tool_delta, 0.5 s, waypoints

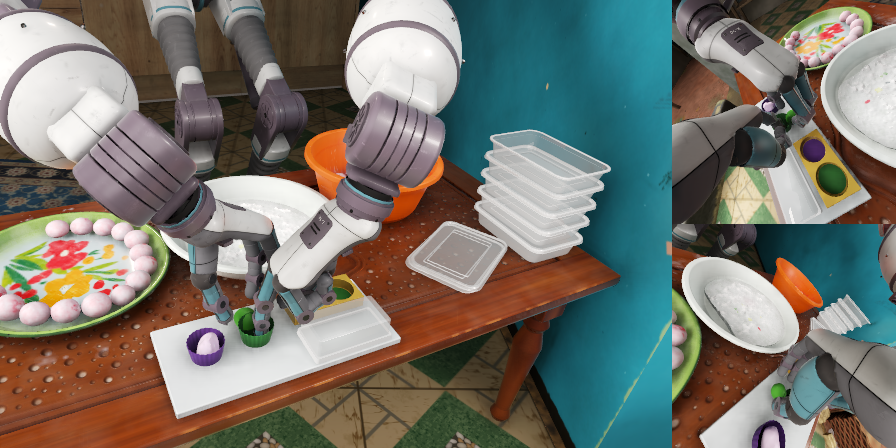R -82 454 519, 12 99 -10, 62 0 78, 37, tips 22 30 153, 33 87 154, 9 86 154. L 24 456 507, 24 96 13, 86 -27 42, 0, tips 44 -96 117, 40 -138 149, 7 -50 81. Camera 504, 5 53 85, 100 -9 0

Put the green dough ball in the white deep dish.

R495499504498504500502t500499500i500501500m500500500 L500500500500500500500t501500500i500503500m500500500
